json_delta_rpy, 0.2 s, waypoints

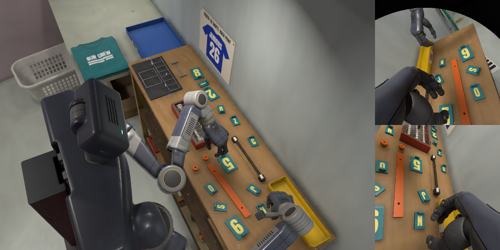R 529 -235 135, -1 0 -100, 46 89 0, 27, tips 15 24 124, 24 64 126, 6 67 126, -10 40 66, -21 39 59. L 441 56 191, 0 -1 -100, -40 92 -1, 27, tips 15 -24 124, 24 -64 126, 6 -67 126, -10 -40 66, -21 -38 60. Base. Camera 58 -493 1243, 26 54 -80, 90 -43 0

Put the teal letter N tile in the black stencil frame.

{"right": {"position": {"x": 13.6, "y": 37.4, "z": -39.1}, "rotation": {"roll": -0.1, "pitch": -0.5, "yaw": 15.4}, "grip": 0.18, "thumb": {"thumb_x": 0.0, "thumb_y": 6.8, "thumb_z": 0.0}, "index": {"index_x": 0.0, "index_y": -1.7, "index_z": 0.0}, "middle": {"middle_x": 0.1, "middle_y": -3.9, "middle_z": -0.1}, "ring": {"ring_x": 0.1, "ring_y": 0.4, "ring_z": 0.8}, "little": {"little_x": 0.3, "little_y": 0.1, "little_z": -0.1}}, "left": {"position": {"x": -35.2, "y": -21.1, "z": -35.4}, "rotation": {"roll": 0.6, "pitch": -0.1, "yaw": -16.5}, "grip": 0.18, "thumb": {"thumb_x": 0.0, "thumb_y": -6.8, "thumb_z": 0.0}, "index": {"index_x": 0.0, "index_y": 1.7, "index_z": 0.0}, "middle": {"middle_x": 0.0, "middle_y": 3.5, "middle_z": -0.1}, "ring": {"ring_x": -0.7, "ring_y": 0.2, "ring_z": 0.4}, "little": {"little_x": 0.4, "little_y": 0.0, "little_z": 0.6}}, "base": {"forward": -0.1, "left": 0.1, "turn_left": 0.0}}
